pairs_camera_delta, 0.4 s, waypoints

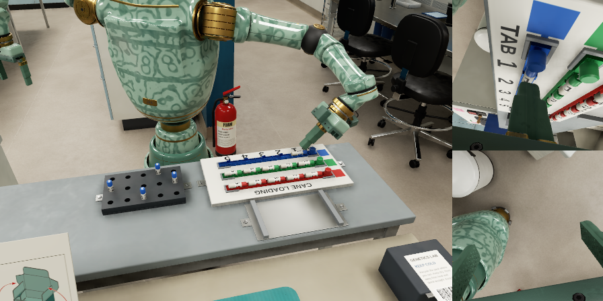R -734 -251 1214, 0 82 57, -92 -23 32, 110. L 225 -18 994, -64 70 32, 20 56 -80, 0. Base. Camera 1457, 0 -82 -57

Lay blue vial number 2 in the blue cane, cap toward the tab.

R: position x=+0 y=+0 z=+0 rotation rx=+0.0 ry=+0.0 rz=+0.0 | L: position x=-41 y=-22 z=-31 rotation rx=-4.8 ry=+11.5 rz=-3.0 grip=+18 | base forward=+0 left=+0 turn_left=+0.0
